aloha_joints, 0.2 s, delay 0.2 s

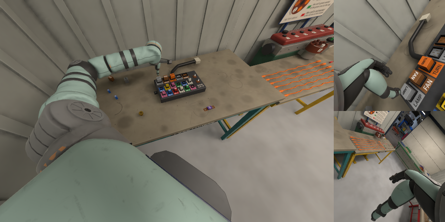R joints 55 132 -43 120 -99 70 -154, 356 -472 358, 0 0 -100, 91 -42 0, 81, tips 13 -10 103, 18 89 104, 3 90 105. L joints 39 71 -37 99 68 -95 103, 519 438 109, 1 3 -100, -76 -65 -3, 41, tips 13 -13 104, 17 -67 105, 4 -68 105. Torso joints 318. Base. Camera 79 42 554, 43 33 -84, 57 -82 -3
[0.676, 1.237, -0.645, 1.727, 1.189, -1.653, 1.800, 0.51, 0.013, -0.013, 0.104, 0.017, -0.067, 0.105, 0.004, -0.068, 0.105, 0.953, 2.302, -0.746, 2.091, -1.731, 1.230, -2.694, 1.00, 0.013, -0.010, 0.103, 0.018, 0.089, 0.104, 0.003, 0.090, 0.105, 0.318, 0.000, 0.000, 0.000]

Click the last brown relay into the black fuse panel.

[0.415, 1.477, -0.531, 1.703, 1.209, -1.195, 1.409, 0.55, 0.013, -0.011, 0.104, 0.017, -0.068, 0.105, 0.004, -0.068, 0.105, 0.951, 2.300, -0.744, 2.091, -1.734, 1.231, -2.693, 1.00, 0.013, -0.010, 0.103, 0.018, 0.089, 0.104, 0.003, 0.090, 0.105, 0.318, 0.000, 0.000, 0.000]
